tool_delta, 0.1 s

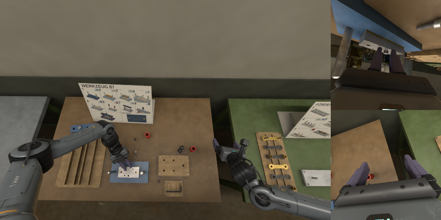R 301 714 96, 10 78 62, 99 0 -15, 94. L -224 885 -18, 35 66 -66, 88 2 48, 23. Base. Head 0 69. Camera 950, 0 93 36, 100 0 0

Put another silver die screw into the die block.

L498500495 B500500500
